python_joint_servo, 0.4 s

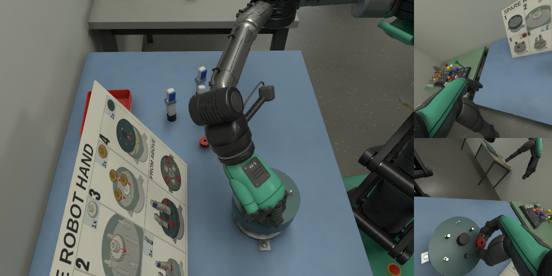R joints 99 43 -88 74 121 -74 -65, 572 -151 108, 0 -1 -100, -5 100 -1, 18, tips 15 31 124, 24 64 125, 6 64 125, -10 42 56, -22 41 51. L joints 86 49 -51 112 59 -98 50, 542 177 242, 0 0 -100, -100 0 0, 96, tips 15 12 123, 21 -106 124, 4 -106 125, -12 -107 122, -28 -104 102. Torso joints 196. Base. Camera 849 8 686, -42 -46 -78, -75 66 2
right.servo_j([1.721, 0.746, -1.530, 1.300, 2.109, -1.290, -1.143])
right.gripper.move(0.018)
right.move_thumb(0.015, 0.031, 0.124)
right.move_index(0.024, 0.064, 0.125)
right.move_middle(0.006, 0.064, 0.125)
right.move_ring(-0.010, 0.042, 0.056)
right.move_little(-0.022, 0.041, 0.051)
left.servo_j([1.497, 0.849, -0.882, 1.953, 1.036, -1.707, 0.865])
left.gripper.move(0.096)
left.move_thumb(0.015, 0.012, 0.123)
left.move_index(0.021, -0.106, 0.124)
left.move_middle(0.004, -0.106, 0.125)
left.move_ring(-0.012, -0.107, 0.122)
left.move_little(-0.028, -0.104, 0.102)
torso.move(0.196)
base.move(0.000, 0.000, 0.000)

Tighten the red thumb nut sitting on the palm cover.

right.servo_j([1.851, 0.953, -1.705, 1.727, 1.655, -0.864, -0.065])
right.gripper.move(0.002)
right.move_thumb(0.017, 0.055, 0.115)
right.move_index(0.022, 0.053, 0.122)
right.move_middle(0.006, 0.053, 0.120)
right.move_ring(-0.011, 0.043, 0.056)
left.servo_j([1.496, 0.849, -0.883, 1.953, 1.036, -1.706, 0.865])
